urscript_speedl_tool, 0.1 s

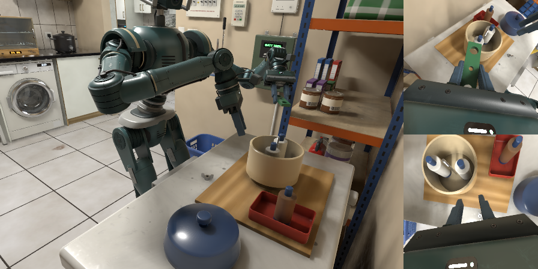R 136 282 681, 39 91 -10, -23 -1 -97, 36. L 310 245 888, 0 70 -72, -100 0 1, 31. Base. Camera 1325, 2 41 91, 100 -6 0

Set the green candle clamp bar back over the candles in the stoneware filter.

speedl(in_tool([-0.155, 0.015, -0.030, 0.04, -0.69, -0.08]), a=5) # right
rq_move(172) # right
speedl(in_tool([0.091, 0.029, 0.131, -0.37, 0.00, 0.36]), a=5) # left
rq_move(254) # left
set_base([0.000, 0.000, 0.00])
